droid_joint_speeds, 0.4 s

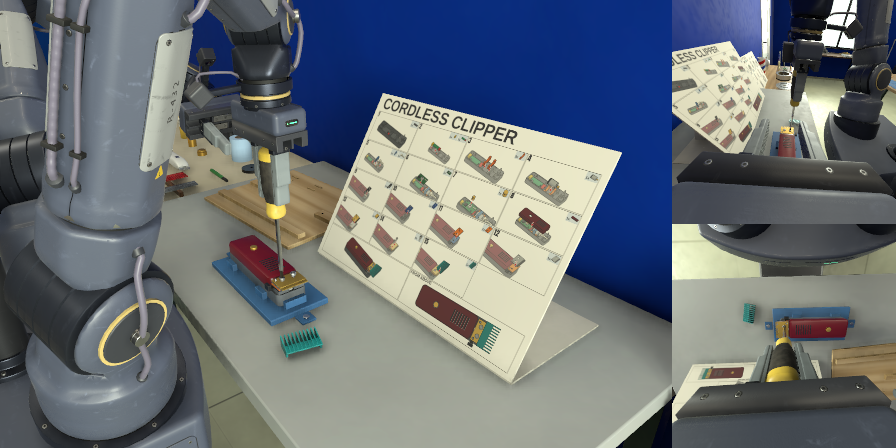R joints -19 14 22 112 -21 70 -133, 323 -61 192, 0 0 -100, -6 100 0, 29. L joints 67 26 61 121 38 60 60, 355 103 214, 0 -97 -26, -100 0 0, 42. Torso joints 533. Base. Camera 17 -665 469, 50 74 -44, 82 -57 -3

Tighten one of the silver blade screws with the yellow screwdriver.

[-0.23, 0.01, -0.24, -0.02, 0.04, -0.01, 1.98, 0.89, 0.00, 0.00, 0.00, 0.00, 0.00, 0.00, 0.00, 0.62, 0.000, 0.000, 0.000, 0.000]
